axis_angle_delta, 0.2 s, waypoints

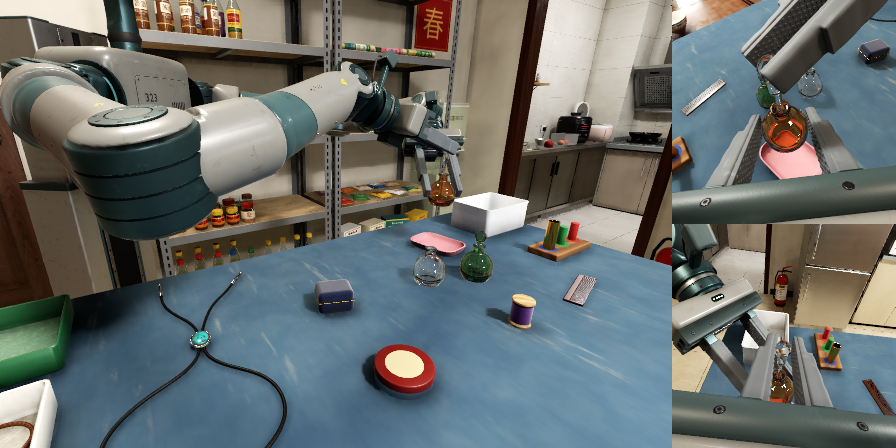R 750 -55 221, 74 56 -38, 60 -80 -2, 19. L 752 -54 132, 10 -79 -60, -99 -12 0, 53. Camera 615 -776 299, -11 94 -33, 99 12 0

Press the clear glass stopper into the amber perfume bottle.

right position: 0.0 0.0 -1.9; gripper: 1.0
left position: 0.0 0.0 0.0; gripper: 4.0
